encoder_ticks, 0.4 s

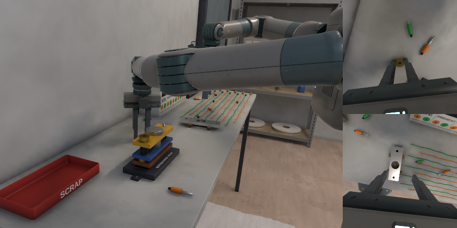R joints 110 67 -112 126 -86 83 -120, 469 -363 944, 0 0 -100, -6 -100 0, 84. L joints 79 -3 -90 59 80 -85 0, 676 -97 814, 0 0 -100, -89 -46 0, 29. Torso joints 673. Base. Camera 381 786 1194, 20 -94 -29, -97 -22 6
3303,2812,775,3480,1074,2994,686,84,2951,2017,1024,2723,2963,1081,2047,29,673,0,0,2048

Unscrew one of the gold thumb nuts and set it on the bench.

3303,2812,775,3480,1074,2994,686,84,2952,2015,1024,2721,2963,1080,2048,44,673,0,0,2048
